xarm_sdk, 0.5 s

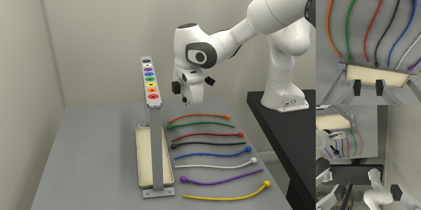R 479 -273 1321, 0 0 -100, 0 -100 0, 80. L 544 -25 954, -1 0 -100, -28 96 0, 26. Camera 650 962 1494, 0 -87 -49, -100 2 -3
right.set_servo_cartesian([478.7, -273.3, 1321.1, 180.0, 0.0, 0.0])
right.set_gripper_position(850)
left.set_servo_cartesian([543.8, -25.1, 953.6, 179.8, -0.5, -163.8])
left.set_gripper_position(276)

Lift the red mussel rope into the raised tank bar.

right.set_servo_cartesian([478.6, -273.4, 1321.1, 180.0, 0.0, 0.0])
left.set_servo_cartesian([543.6, -41.1, 855.1, 180.0, 0.2, -159.5])
